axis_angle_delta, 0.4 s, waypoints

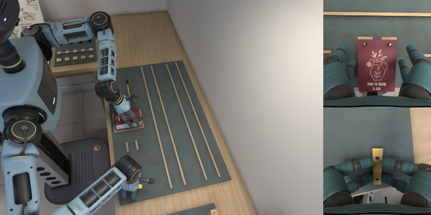R 363 -360 802, 0 0 -100, -36 -93 0, 12, tips 19 -13 109, 19 15 109, -19 15 109, -19 -14 109. L 413 -47 869, 39 0 -92, -1 -100 0, 111, tips 19 63 131, 19 -64 131, -19 -56 134, -19 56 134. Base. Camera 384 -607 1711, 17 55 -82, 97 -23 5

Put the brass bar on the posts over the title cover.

right position: 0.0 0.0 0.0; gripper: 0.5; thumb: 0.0 0.3 -0.2; index: 0.0 -0.4 -0.2; middle: 0.0 -0.4 -0.3; ring: 0.0 0.5 -0.3
left position: 0.0 0.0 0.0; gripper: 11.2; thumb: 0.0 0.0 0.0; index: 0.0 -0.1 0.0; middle: 0.0 -0.7 -0.3; ring: 0.0 0.7 -0.3
base: 0.0 0.0 0.0
